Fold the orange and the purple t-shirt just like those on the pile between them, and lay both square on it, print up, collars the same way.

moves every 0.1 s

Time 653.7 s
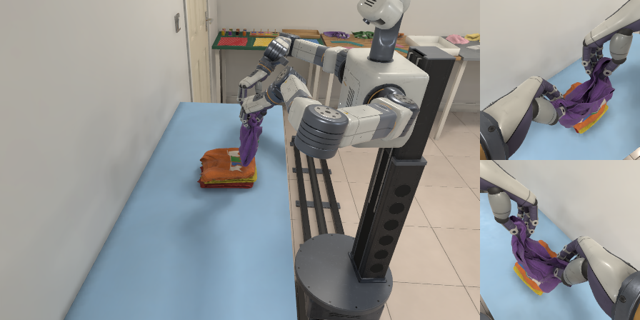C534 R510638547501597476407492464005t516539623i521559624m504560625r487555621l473557610e553607648 L511638516499597525597508476002t516458622i521442625m504441625r488445622l473444609e543591414

R508503501501501495500 L508503501500499495500
R509504501501502494500 L508504501499499493500
R509505501501502493500 L508505501499499493500
R508505501500502493500 L508506501500499493500
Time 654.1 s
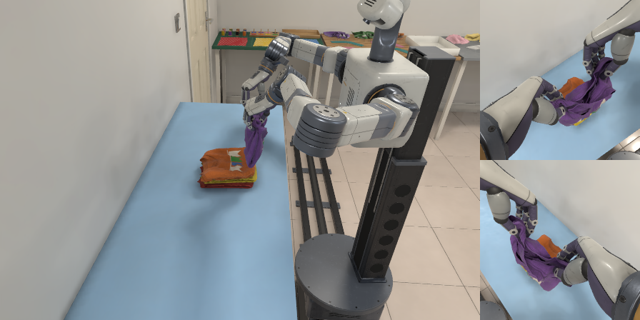C534 R513639547509597477406501467005t516539623i521559624m504560625r487555621l473557610e552606647 L515639517507597524597499477002t516458622i521442625m504441625r488445622l473444609e542591415

R508507501500502493500 L508507500500499494500
R507508501501502494500 L507508500500498494500
R506509501501502494500 L506509501500498494500
R505508501500502495500 L505509501500499495500
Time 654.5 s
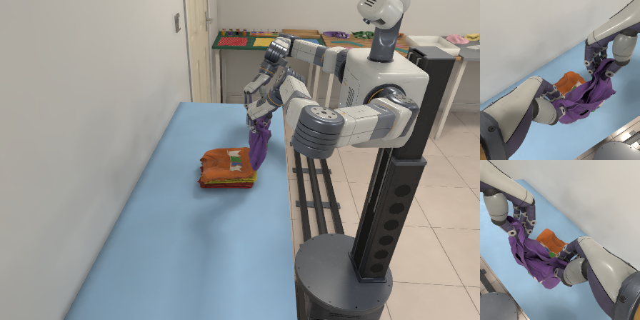C534 R516643548517596477405509470005t516539623i521559624m504560625r487555621l473557610e552607647 L518643517514596525597491479002t516458622i521442625m504441625r488445622l473444609e541592416

R504508501500501496500 L504508500500499496500t501487495
R503507501500501497500 L503507500500499497500
R502505501500501498500 L502505500500499498500
R501504501500501498500 L501504500500499498500m500506498r500501500l500501500
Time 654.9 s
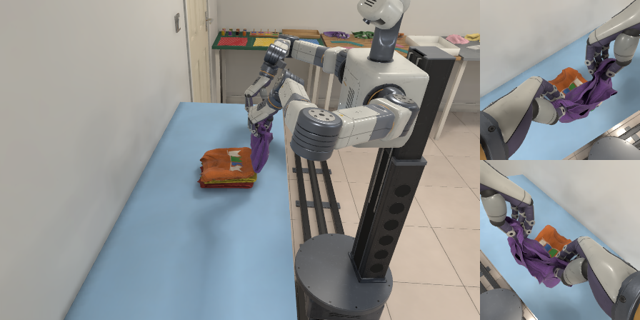C534 R518645548520595476405513471005t516539623i521559624m504560625r487555621l473557610e552608647 L519645517518595525597487481002t516458622i521442625m504441625r488445622l473444609e541594416

R501502500
hold
Li499509497
hold
Lr500501500
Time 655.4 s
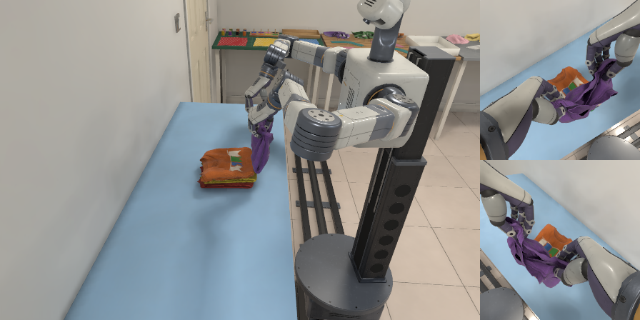C534 R518646548521595476405514471005t516539623i521558624m504560625r487555621l473557610e552608647 L519646517519595525597486481002t516458622i520442625m504441625r488445622l473444609e541594416

Lt501486494i500509497
hold
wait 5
R500501500 L500501500
R500503500 L500503500
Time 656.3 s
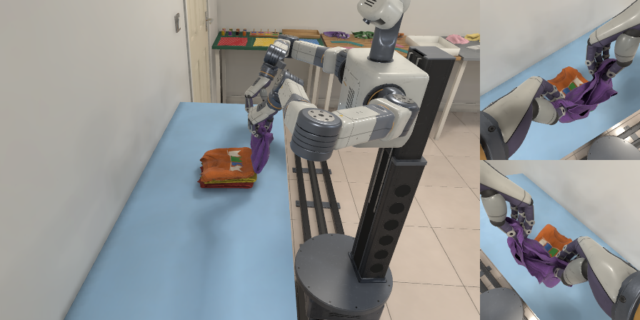C534 R518646548521595476405514471005t516539623i521558624m504560625r487555621l473557610e552608647 L519646517518595525597486481001t516458622i521442625m504441625r487446622l473444609e541594416

R499506500501500499500 L500506500500500499500
R499507500 L499507500
R498507500 L498507500500500499500
R497507500500500499500 L497507500500500499500
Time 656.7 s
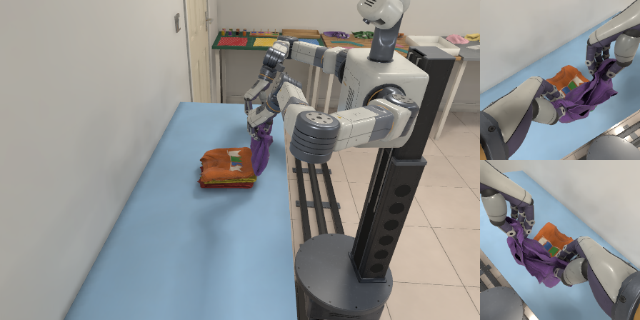C534 R518648548522595477405515471005t516539623i521558624m504560625r487555621l473557610e552609647 L519648517519595525597485481001t516458622i521442625m504441625r487446622l473444609e540596416

R493507500500500498500 L493507500500500498500
R489506499 L489506499e499501502
R487505499501500499500 L487505499500500498500e499499502
R487504499501500499500 L487504499
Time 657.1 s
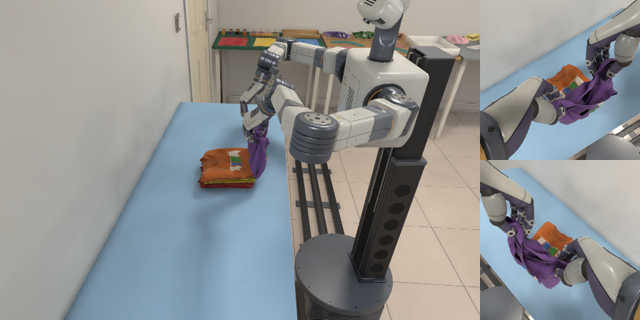C534 R513651548524595478406517471005t516539623i521558624m504560625r487555621l473557610e550610645 L515651517522594525597482481001t516458622i521442625m504441625r487446622l473444609e540597417

R487503499500500498500 L487503499500500499500
R487502499 L487503499499500499500
R487502499500500499500 L487503500499500499500
R487503500501500499500 L487503500500500499500
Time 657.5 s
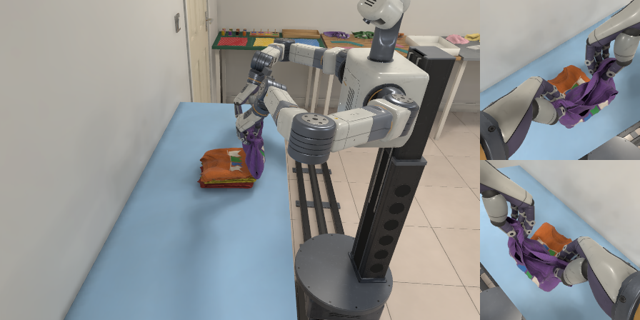C534 R508652547526594478406519471005t516539623i521558624m504560625r487555621l473557610e548611644 L509652517524594524596481481001t516458622i521442625m504442625r487446622l473444609e539598418

R487504500 L487503499500500499500
R487503499501500499500 L487503499500500499500
R487503499e494499494 L487503499500500499500
R487503499500500499500e495499495 L487503499500500499500
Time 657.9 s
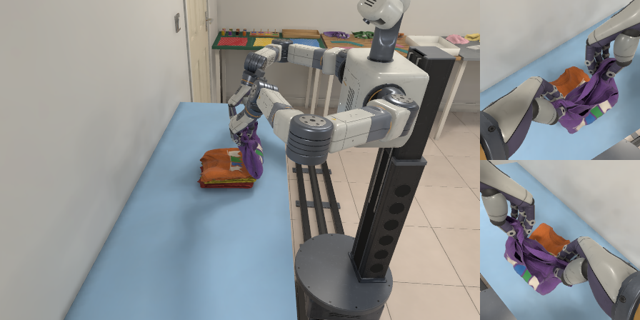C534 R503653547528594479407521471005t516539623i521558624m504560625r487555621l473557610e546612641 L505653516525594524596479481001t516458622i521442625m504442625r487446622l473444609e538599419

R487504500500501499500e495498495 L487504499499500499500
R488505499 L487504499499500499500
R488505499500500499500 L488505499500500499500
R488504499 L488504500500500499500
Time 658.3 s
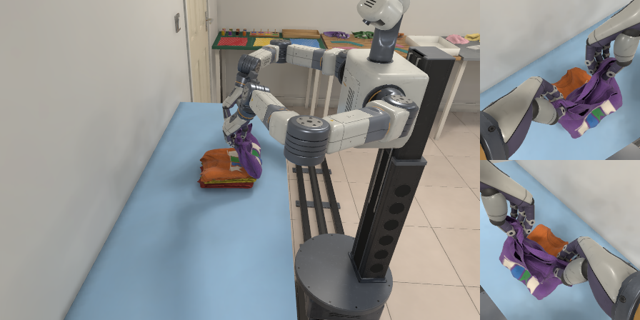C534 R497655547529593479407523472005t516539623i521558624m504560625r487555621l473557610e544612639 L499655516527593524596477481001t516458622i521442625m504442625r487446622l473444609e537600420

R488506500501500499500 L488506499
R489506500501500499500 L489506499500500499500e497499505
R490506500 L490506499e497500505
R492505499500500499500 L492505500500500499500
